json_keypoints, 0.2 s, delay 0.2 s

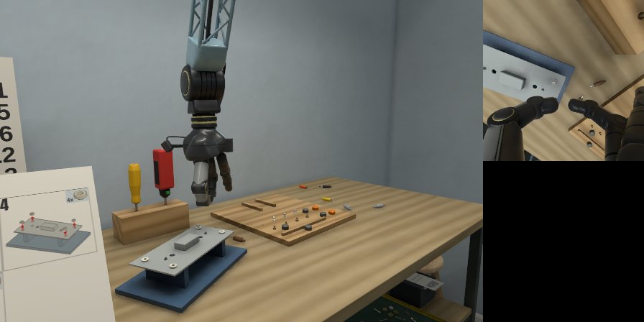R 720 -146 115, -3 3 -100, 32 -95 -4, 15, tips 0 -21 158, 30 124 157, 0 18 160, -30 125 157. Camera 296 537 349, 43 -89 -17, -90 -43 -2
{"arm": {"points": [723.3, -149.4, 234.5, 714.3, -128.7, 115.3, 725.4, -162.3, 113.9], "thumb": [0.0, -20.6, 157.7], "index": [30.3, 124.3, 157.3], "middle": [0.0, 18.1, 160.4], "ring": [-30.3, 124.6, 156.9]}}

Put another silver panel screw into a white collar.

{"arm": {"points": [678.7, -251.9, 233.2, 673.3, -231.3, 113.8, 679.2, -266.4, 112.8], "thumb": [0.0, -20.4, 157.8], "index": [30.3, 123.9, 157.5], "middle": [0.0, 18.0, 160.4], "ring": [-30.3, 124.4, 157.0]}}
